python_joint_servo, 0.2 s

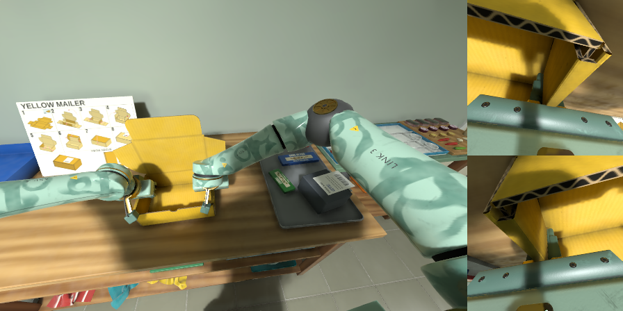R joints 103 8 -120 93 -138 74 -97, 538 -18 25, 43 -3 -90, 8 100 1, 10. L joints 99 44 -115 105 73 -63 88, 556 217 22, 42 -4 -91, 8 100 0, 9. Torso joints 275. Base. Head -13 42. Camera 171 -18 516, 72 -16 -67, -22 -98 0
right.servo_j([1.798, 0.131, -2.100, 1.628, -2.416, 1.286, -1.696])
right.gripper.move(0.010)
left.servo_j([1.725, 0.771, -2.013, 1.825, 1.280, -1.104, 1.545])
left.gripper.move(0.009)
torso.move(0.275)
base.move(0.000, 0.000, 0.000)
head.move(-0.219, 0.742)

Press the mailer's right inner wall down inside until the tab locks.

right.servo_j([1.784, 0.128, -2.109, 1.622, -2.434, 1.278, -1.682])
right.gripper.move(0.008)
left.servo_j([1.715, 0.775, -2.011, 1.828, 1.244, -1.094, 1.559])
left.gripper.move(0.000)
torso.move(0.274)
